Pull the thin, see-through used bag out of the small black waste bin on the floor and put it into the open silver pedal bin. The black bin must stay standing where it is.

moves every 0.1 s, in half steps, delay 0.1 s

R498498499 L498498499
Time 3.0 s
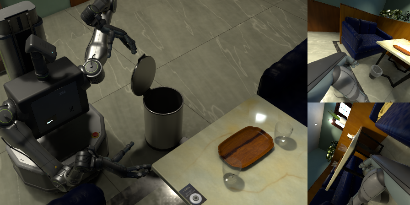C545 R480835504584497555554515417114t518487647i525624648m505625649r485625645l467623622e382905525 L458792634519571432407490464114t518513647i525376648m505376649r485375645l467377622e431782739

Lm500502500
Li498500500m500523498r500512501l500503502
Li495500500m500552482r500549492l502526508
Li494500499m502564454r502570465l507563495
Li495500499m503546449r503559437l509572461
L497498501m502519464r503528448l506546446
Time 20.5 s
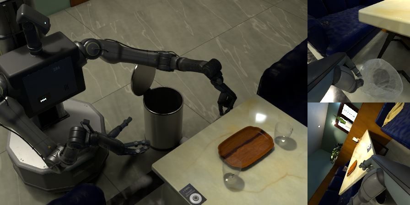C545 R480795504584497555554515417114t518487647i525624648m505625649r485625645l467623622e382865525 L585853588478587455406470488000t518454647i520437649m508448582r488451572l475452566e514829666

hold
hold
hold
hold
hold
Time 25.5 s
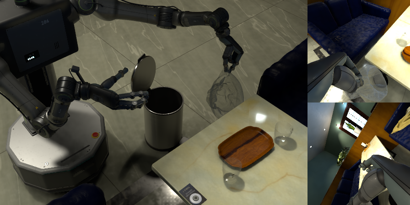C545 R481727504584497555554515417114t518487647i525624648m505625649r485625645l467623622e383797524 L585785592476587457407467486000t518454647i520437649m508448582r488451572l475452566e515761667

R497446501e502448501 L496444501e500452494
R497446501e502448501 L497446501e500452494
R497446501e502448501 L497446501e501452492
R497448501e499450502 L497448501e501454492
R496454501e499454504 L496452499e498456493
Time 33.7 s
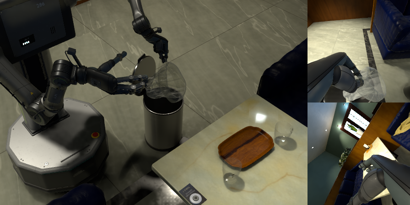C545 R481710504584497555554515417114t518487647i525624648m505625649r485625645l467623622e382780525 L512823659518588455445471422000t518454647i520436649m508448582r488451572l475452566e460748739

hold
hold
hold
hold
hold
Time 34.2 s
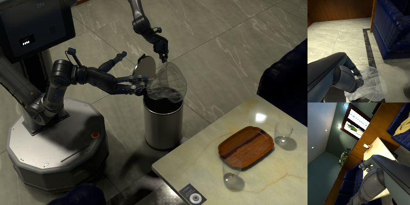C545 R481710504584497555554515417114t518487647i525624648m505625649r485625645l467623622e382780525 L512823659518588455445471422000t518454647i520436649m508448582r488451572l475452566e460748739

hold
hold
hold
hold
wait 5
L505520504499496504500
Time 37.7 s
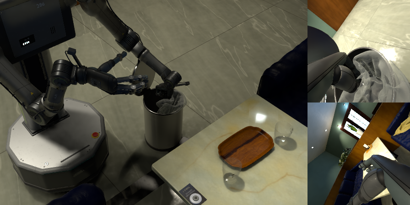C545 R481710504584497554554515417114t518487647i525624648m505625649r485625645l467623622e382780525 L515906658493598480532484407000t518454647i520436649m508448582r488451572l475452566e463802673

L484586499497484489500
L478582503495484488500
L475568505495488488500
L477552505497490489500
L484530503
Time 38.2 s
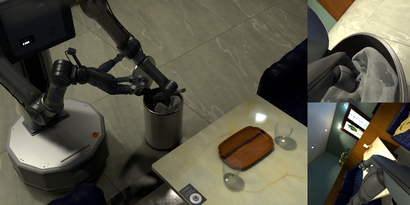C545 R481710504584497554554515417114t518487647i525624648m505625649r485625645l467623622e382780525 L511924658502597477540478411000t518454647i520436649m508448582r488451572l475452566e464804661

hold
hold
hold
hold
hold
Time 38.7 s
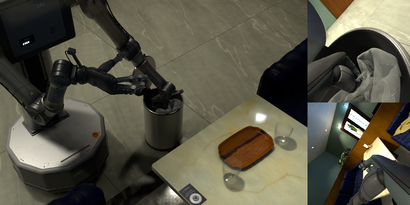C545 R481710504584497555554515417114t518487647i525624648m505625649r485625645l467623622e382780525 L511926659504597478541478412000t518454647i520436649m508448582r488451572l475452566e464804660

L501496498
hold
hold
hold
hold
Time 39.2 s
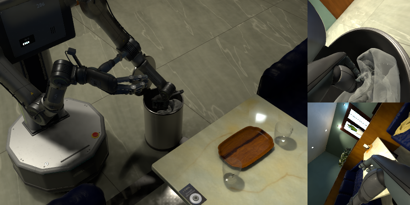C545 R481710504584497555554515417114t518487647i525624648m505625649r485625645l467623622e382780525 L511925659504597478541478412000t518454647i520436649m508448582r488451572l475452566e464804659

hold
hold
hold
hold
hold
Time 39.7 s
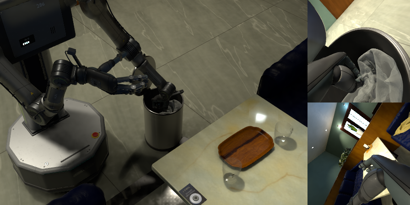C545 R481710504584497555554515417114t518487647i525624648m505625649r485625645l467623622e382780525 L511925659504597478541478412000t518454647i520436649m508448582r488451572l475452566e464804659

hold
hold
hold
Li500502499
Lt500501500i500498500m500500502r500500502l500501501
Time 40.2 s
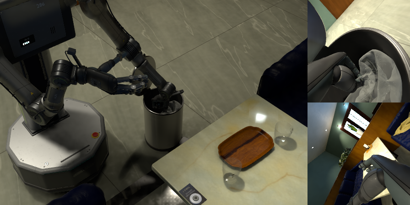C545 R481710504584497555554515417114t518487647i525624648m505625649r485625645l467623622e382780525 L511925659504597478541478412000t518454647i520436649m508448582r488451572l475452566e464804659

Lt500506500i499492500m500501504r500502504l500500502
Lt500509501i499490501m500502505r500502504l500500502
Lt500508501m500501504r500501503l500500502
Li499495500m500500503r500500502l500500502
Lm500499502r500499502
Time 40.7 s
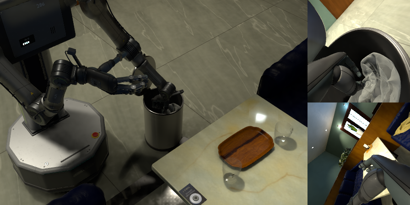C545 R481710504584497555554515417114t518487647i525624648m505625649r485625645l467623622e382780525 L511925659504597478541478412007t518462648i519427649m508449588r488453577l474452569e464804659

Lm500499501l500500502
L501488496t500501500l500501501
L513466487t500504500i500495500
L526438479499500497500t500508500i500492500l501501501
L531414476499500496500t500510500i500489500
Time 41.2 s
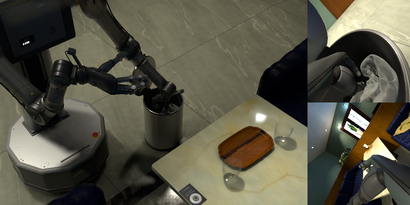C545 R481710504584497555554515417114t518487647i525624648m505625649r485625645l467623622e382780525 L513921657504597478541478412014t518467648i518422649m508448589r488452579l474453571e463804663

L531402476498500493500t500509500i499491500
L528394480497500491500
L525388481494502487500
L524382485490504486500
L521378486487504483500
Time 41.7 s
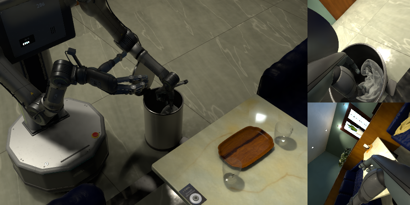C545 R481710504584497555554515417114t518487647i525624648m505625649r485625645l467623622e382780525 L519898652512596476538473412027t518475648i518413649m508448589r488452579l475454571e459802680

L520376490485504481500
L517376493483504480500
L514376496482506477500
L512376495480506477500
L508384496482506477500
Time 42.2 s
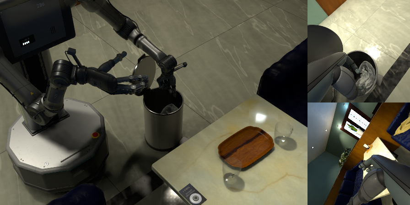C545 R481710504584497555554515417114t518487647i525624648m505625649r485625645l467623622e382780525 L524872650526590465530458414027t518475648i518413649m508448589r488452579l475454571e458793700

L506398496483506480500
L501432496488504486500
L501464498
hold
hold
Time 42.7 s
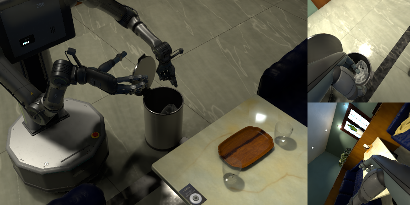C545 R481710504584497555554515417114t518487647i525624648m505625649r485625645l467623622e382780525 L525858649533584458523449417027t518475648i518413649m508448589r488452579l475454571e459786710

hold
hold
hold
hold
hold
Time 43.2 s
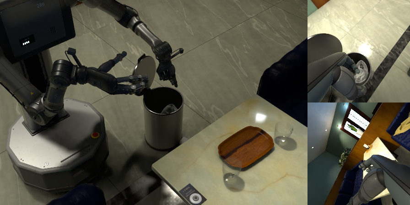C545 R481710504584497555554515417114t518487647i525624648m505625649r485625645l467623622e382780525 L525858649533584458523449417027t518475648i518413649m508448589r488452579l475454571e459786710

hold
hold
hold
hold
hold
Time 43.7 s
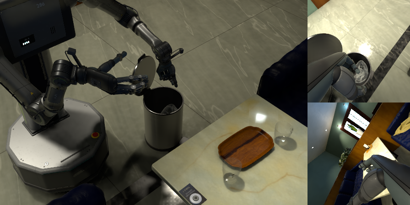C545 R481710504584497555554515417114t518487647i525624648m505625649r485625645l467623622e382780525 L525858649533584458523449417027t518475648i518413649m508448589r488452579l475454571e459786710

done
